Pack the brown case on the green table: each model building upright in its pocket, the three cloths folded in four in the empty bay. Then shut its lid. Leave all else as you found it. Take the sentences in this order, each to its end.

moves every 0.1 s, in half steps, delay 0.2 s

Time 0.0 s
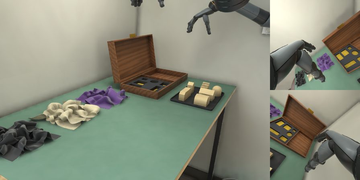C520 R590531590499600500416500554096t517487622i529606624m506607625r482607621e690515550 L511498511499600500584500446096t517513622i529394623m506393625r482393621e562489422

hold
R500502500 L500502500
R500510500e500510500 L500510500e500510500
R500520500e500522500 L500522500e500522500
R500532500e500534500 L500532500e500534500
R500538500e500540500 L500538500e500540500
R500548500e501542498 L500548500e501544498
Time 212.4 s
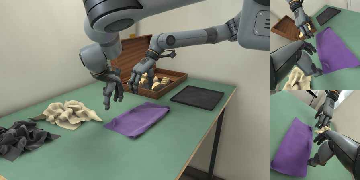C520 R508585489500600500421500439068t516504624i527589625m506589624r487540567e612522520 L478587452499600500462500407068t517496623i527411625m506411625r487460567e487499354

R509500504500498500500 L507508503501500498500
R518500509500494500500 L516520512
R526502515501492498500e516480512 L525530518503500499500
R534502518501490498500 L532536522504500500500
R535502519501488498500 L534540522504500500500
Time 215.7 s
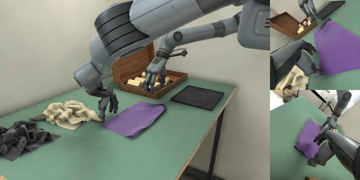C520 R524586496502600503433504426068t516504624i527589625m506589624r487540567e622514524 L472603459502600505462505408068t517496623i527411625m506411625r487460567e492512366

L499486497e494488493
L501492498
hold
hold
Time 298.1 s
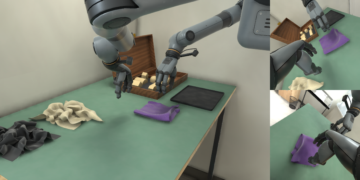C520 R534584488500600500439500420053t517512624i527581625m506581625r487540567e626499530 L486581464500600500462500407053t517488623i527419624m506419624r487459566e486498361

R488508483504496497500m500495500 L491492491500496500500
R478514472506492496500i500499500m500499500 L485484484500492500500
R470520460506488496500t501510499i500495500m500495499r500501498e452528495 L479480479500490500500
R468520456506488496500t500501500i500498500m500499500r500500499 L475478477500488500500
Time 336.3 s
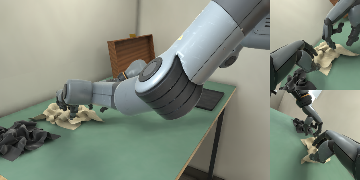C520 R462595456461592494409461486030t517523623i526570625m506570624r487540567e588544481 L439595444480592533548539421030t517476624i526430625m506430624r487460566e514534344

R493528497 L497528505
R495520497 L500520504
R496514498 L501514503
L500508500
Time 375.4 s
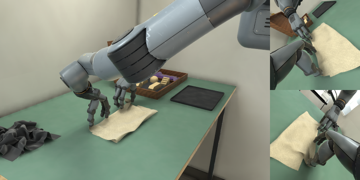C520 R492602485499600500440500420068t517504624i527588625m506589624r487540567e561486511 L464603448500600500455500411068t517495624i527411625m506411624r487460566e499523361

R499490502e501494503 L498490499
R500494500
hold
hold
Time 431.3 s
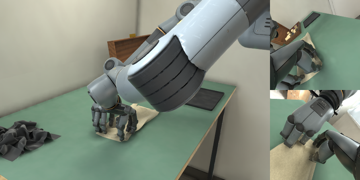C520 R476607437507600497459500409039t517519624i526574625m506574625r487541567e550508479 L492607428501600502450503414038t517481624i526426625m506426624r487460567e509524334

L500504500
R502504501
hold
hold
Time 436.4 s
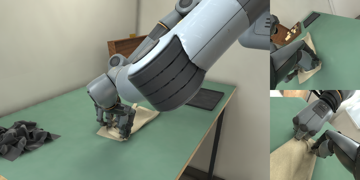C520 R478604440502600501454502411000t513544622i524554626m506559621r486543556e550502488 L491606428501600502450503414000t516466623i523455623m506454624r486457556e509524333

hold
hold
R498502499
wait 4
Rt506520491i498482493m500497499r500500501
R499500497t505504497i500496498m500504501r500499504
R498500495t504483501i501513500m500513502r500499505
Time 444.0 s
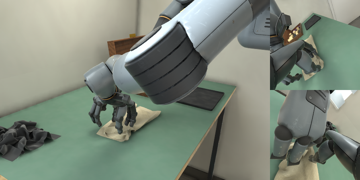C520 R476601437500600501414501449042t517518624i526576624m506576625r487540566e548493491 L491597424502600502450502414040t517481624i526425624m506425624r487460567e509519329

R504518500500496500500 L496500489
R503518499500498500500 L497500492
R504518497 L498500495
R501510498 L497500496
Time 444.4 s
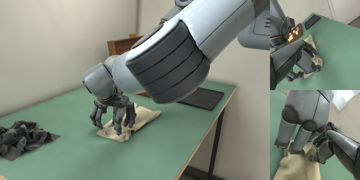C520 R476604437500600500417500445042t517518624i526576624m506576625r487540566e550497492 L490597422502600502450502413040t517481624i526425624m506425624r487460567e509518327

L499500497
hold
hold
hold
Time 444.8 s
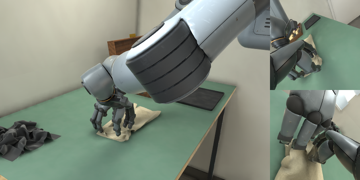C520 R477607437500600500417500444042t517518624i526576624m506576625r487540566e550500491 L489598421502600501450502414040t517481624i526425624m506425624r487460567e509518327

R499502502
hold
R500504500
hold
hold
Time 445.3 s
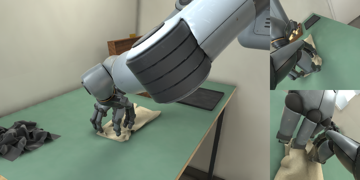C520 R476607437500600500417500445042t517518624i526576624m506576625r487540566e551500491 L489598421502600501450502414040t517481624i526425624m506425624r487460567e509518327

hold
hold
R502504501
hold
Rt499500499
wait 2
R500502500
Rt500502500i500498500m500497500
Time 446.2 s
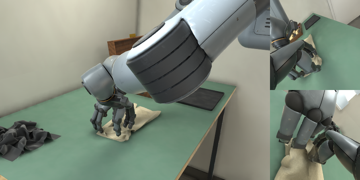C520 R477607437500600500417500445042t517518623i526576624m506576625r487540566e551500491 L489598421502600502450502414040t517481624i526425624m506425624r487460567e509518327

Rt500504501i500496500m500495500
R502502501
R505504503i500496500m500495500
R505504504t500505500i500496500m500495500
R505504504t500505500i500496500m500495500
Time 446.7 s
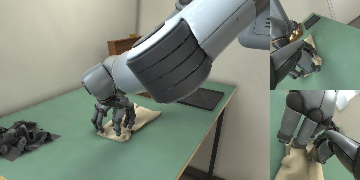C520 R477607437500600500417500445036t517519624i526573624m506572625r487540566e551500491 L489597421502600502450502414040t517481624i526425624m506425624r487460567e509518327

R506502505t500505500i500496500m500495500
R507502503t500505500i500496500m500495500
R505504503t500505500i500496500m500495500
R505504504t500505500i500496500m500495500
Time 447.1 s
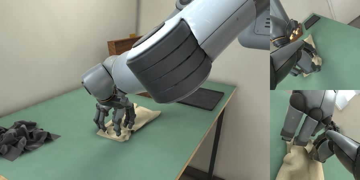C520 R478607438500600500417500445025t517525624i525568624m506565625r487540566e551500492 L489598421502600502450502414040t517481624i526425624m506425624r487460567e509518327

R506504505t500505500i500496500m500495500
R505502504t500505500i500496500m500495500
R504502502t500505500i500496500m500495500
R502504501t500505500i500496500m500495500
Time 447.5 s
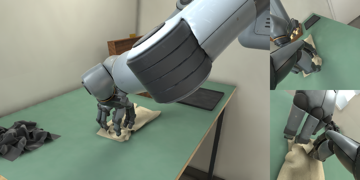C520 R479607439500600500417500445015t517530624i525563624m506559625r487540566e552500493 L490597421502600502450502414040t517481624i526425624m506425624r487460567e509518327

Rt500505500i500496500m500494500
R500502500t500506499i500496500m500494499
Rt500507499i500496500m500494499
Rt500507499i500495500m500494499
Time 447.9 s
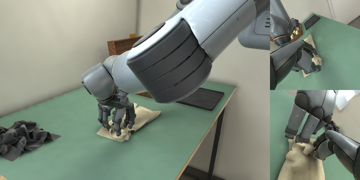C520 R480607439500600500417500445006t517534624i525559625m506554625r487540566e552499494 L490597421502600502450502414040t517481624i526425624m506425624r487460567e509518327

Ri500495500
Rt500500499i499495500
Ri499494499m500497499
Rt500502499m500498499
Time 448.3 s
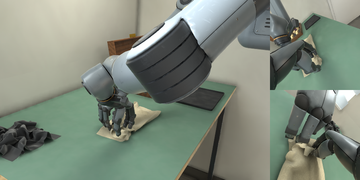C520 R480607439500600500417500444000t516537624i524554625m506550626r487540566e552499494 L489597421502600502450502414040t517481624i526425624m506425624r487460567e509518327

Rt501514497i500495498m500494497r500500499
Rt503524492i499491496m500490494r500500497
Rt504531486i499486493m500486491
Rt504530486m500485491r500500497
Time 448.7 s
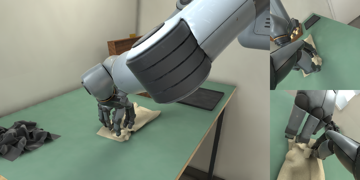C520 R479607439500600500417500444000t516537624i524552625m506549625r487540566e552500494 L489597421502600502450502413040t517481624i526425624m506425624r487460567e509518327

Rr500500497
hold
R500500500r500500497
R500498500r500500497
R499496502
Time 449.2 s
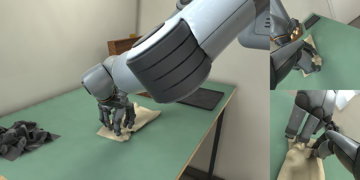C520 R480607439500600500417500444000t517538624i524553625m506548625r487540562e552500494 L489597421502600502450502414040t517481624i526425624m506425624r487460567e509518327

R499492502r500501498
R501488503r500501498
R501490503500496500500
R501492503500494500500r500501499
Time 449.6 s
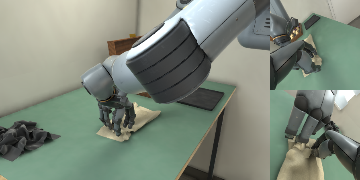C520 R480606439500600500417500444000t517538624i524553625m506547624r487541558e552498495 L489598421502600502450502414040t517481624i526425624m506425624r487460567e509518327

R501496503500494500500
R501498503501492498500r500501499
R500500504501490498500
R498500504501490498500
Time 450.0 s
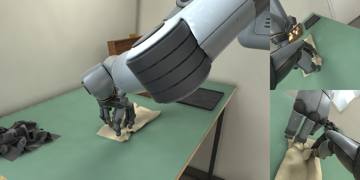C520 R480604440499600500419499442000t517538624i524552625m506547624r487542557e552497496 L489597421502600502450502414040t517481624i526425624m506425624r487460567e509518327

R501502503501492498500
R501500503503492499500
R500500504503492499500
R500500504501490498500
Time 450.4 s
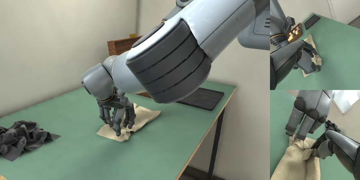C520 R480604440501600501423501436000t517538624i524552625m506547624r486543556e552497495 L489598421502600501450502414040t517481624i526425624m506425624r487460567e509518327

R500502504500490500500
R501500503500492500500
R501500503501492498500
R498500504501492498500
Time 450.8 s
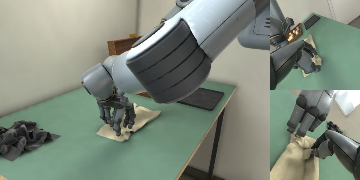C520 R480605441501600502428502431000t517538623i524552625m506547624r486543556e552497495 L489598421502600502450502414040t517481624i526425624m506425624r487460567e509518327

R498500504501492498500
R501500503501490498500
R501500503501490498500
R501502503500492500500
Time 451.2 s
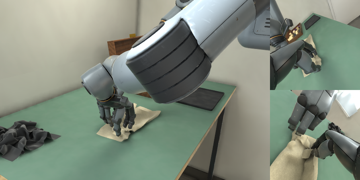C520 R480605442502600502432503427000t517539623i524552625m506547624r486543556e551497494 L489598421502600502450502414040t517481624i526425624m506425624r487460567e509518327

R500500504502492501500
R500500504503492499500
R499500502501494498500
R499500502500494500500
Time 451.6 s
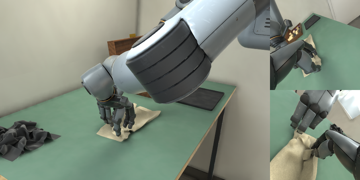C520 R480605443502600503437504422000t517539623i524552625m506547624r486543556e551498493 L489598421502600501450502414040t517481624i526425624m506425624r487460567e509518327

R499500502500496500500
hold
R502500501500498500500
hold
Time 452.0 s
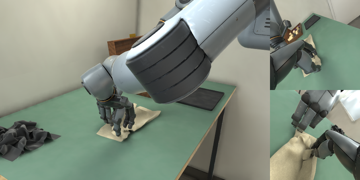C520 R480605443502600504441505420000t517539623i524552625m506547624r486543556e551498492 L489598421502600502450502414040t517481624i526425624m506425624r487460567e509518327

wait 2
Rt503526488i499487494m500489493r500500501
Rt502514494i500496497m500500497r500499504
Rt500497499i501509500m500513500r500500507
Rt500490501i501513501m500518501r500498509
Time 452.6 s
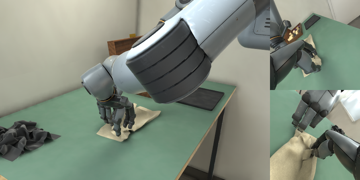C520 R480605444502600504441505419000t517539623i524553625m506547624r486543557e551498493 L489598421502600501450502414040t517481624i526425624m506425624r487460567e509518327

Rt500487501i501511500m500517501
Rm500509501
Rt500496500i500501499m500502500
hold
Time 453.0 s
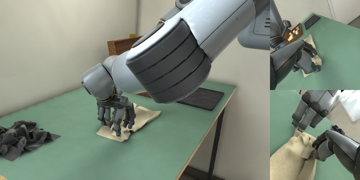C520 R480605444502600504441505419019t517530624i525565625m506565624r487540566e551498492 L489598421502600502450502414040t517481624i526425624m506425624r487460567e509518327

hold
Rt500501500
hold
hold
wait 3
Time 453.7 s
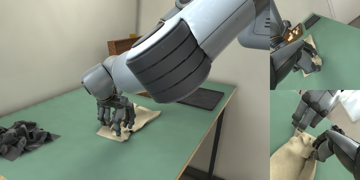C520 R480605444502600504441505419020t517529623i525565624m506566625r487540566e551498493 L489598421502600501450502414040t517481624i526425624m506425624r487460567e509518327

hold
R501490498t500495500i500505500m500505500
R499480497t500489500i501510500m500510500
R497474496t500487500i501513500m500513500
R496472494t500490500m500509500
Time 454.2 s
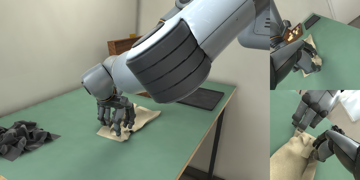C520 R480604443502600504441505419022t517528623i525566624m506566625r487540566e551498493 L489598421502600501450502414040t517481624i526425624m506425624r487460567e509518327

R493478486
R490484480
R489492477
R490496480
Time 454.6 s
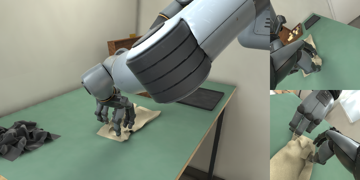C520 R479599442502600504441505419047t517515624i526579624m506579625r487540566e549493493 L489598421502600501450502414040t517481624i526425624m506425624r487460567e509518327

hold
R499498497
hold
hold
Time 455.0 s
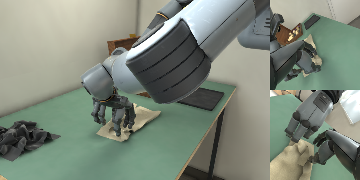C520 R477598438503600504442505419048t517515624i526579624m506579625r487540566e548492490 L489598421502600502450502414040t517481624i526425624m506425624r487460567e509518327

hold
R508498506t500504500i500497500m500497500 L497496492500502500500
R518496513500498500500t500506500i500495500m500495500 L493492486
R525494518500496500500m500495500 L490490480499502502500
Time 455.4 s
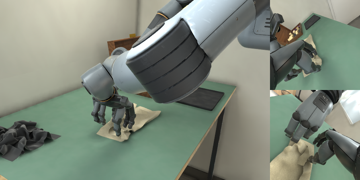C520 R477598438503600504441505419048t517515624i526579624m506579625r487540566e548492490 L489598421502600501450502414040t517481624i526425624m506425624r487460567e509518327

R528492520501494498500t500501500i500501500m500499500 L490488475499502502500
R530492521501494498500t500506499i500498500m500497499 L489488473499504502500
R530492521t500501500m500499500 L489488473
R526494519498496499500t500503499i500498500m500498499 L489490477
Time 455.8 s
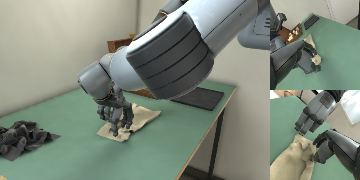C520 R482597441503600504444505418038t517520624i526575624m506574625r487540566e550489495 L487595417501600501449501414040t517481624i526425624m506425624r487460567e509515324

R522494515498496499500t501509499i500496500m500495499r500500497 L492492483498502499500
Rt500498500i500499500m500500501r500500501 L496496489
R504498502m500501501r500500501
R500500500
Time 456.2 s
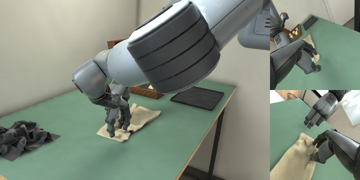C520 R488595445503600504446505416032t517524623i526573624m506572624r487540566e553487501 L485593412500600501447501415040t517481624i526425624m506425624r487460567e509512322

Rm500501500
R500502500t500502501i500498501m500497500
R499508497499500502500t500502500i500499500m500498499
R497514492496502503500t501512498i500495499m500494498r500500498
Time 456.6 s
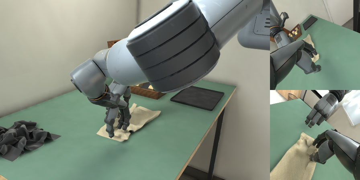C520 R488595445503600504446505416035t517521623i526572624m506573625r487540567e553487501 L485593411501600500447500415040t517481624i526425624m506425624r487460567e509512321

R496522489494504504500t500501500i500499500m500499500r500500501
R496528489494506504500t500508498i500495499m500496499r500500499
R496532494t499497501i500500501m500500501r500500501
R499532497t500503500i500498500m500499500r500500499
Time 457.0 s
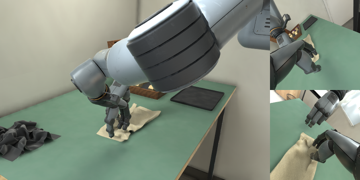C520 R487598444501600501445502417024t517528623i526569624m506568623r487540566e554491501 L485593411501600500447500415040t517481624i526425624m506425624r487460567e509512321

R500528500t501509498i500496499m500496499r500500497
R500524500t500498501i500501500m500501501r500500501
Rm500502501
R502504501i500503501r500500502
